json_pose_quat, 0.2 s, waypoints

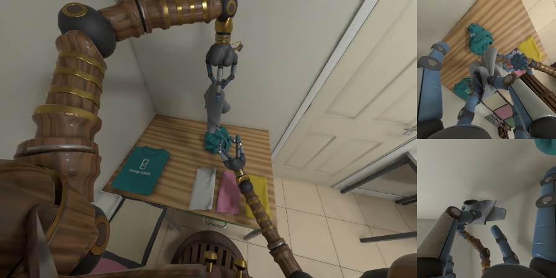R 652 6 1045, 72 50 49, -57 82 0, 38, tips 0 -29 179, 144 0 159, 0 29 179, -146 0 158. L 755 79 1328, 0 1 -100, 7 -100 -1, 2, tips 0 12 178, 115 0 177, 9 -9 179, -116 0 177. Base. Head 11 49. Camera 113 15 1673, 64 12 -76, 18 -98 0
{"right": {"position": [0.652, 0.006, 1.045], "rotation": [0.824, -0.150, 0.482, 0.259], "gripper": 0.038, "thumb": [0.000, -0.029, 0.179], "index": [0.144, 0.000, 0.159], "middle": [0.000, 0.029, 0.179], "ring": [-0.146, 0.000, 0.158]}, "left": {"position": [0.755, 0.079, 1.328], "rotation": [0.003, -0.999, -0.033, 0.001], "gripper": 0.002, "thumb": [0.000, 0.012, 0.178], "index": [0.115, 0.000, 0.177], "middle": [0.009, -0.009, 0.179], "ring": [-0.116, 0.000, 0.177]}, "base": [0.000, 0.000, 0.000], "head": [0.184, 0.855]}

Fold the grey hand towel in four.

{"right": {"position": [0.644, 0.025, 1.039], "rotation": [0.843, -0.098, 0.500, 0.170], "index": [0.146, 0.000, 0.158], "middle": [0.000, 0.028, 0.179], "ring": [-0.146, 0.000, 0.157]}, "left": {"rotation": [0.003, -0.997, -0.082, 0.002], "gripper": 0.000, "thumb": [0.000, -0.001, 0.170], "middle": [0.000, 0.014, 0.165], "ring": [-0.115, 0.000, 0.177]}}
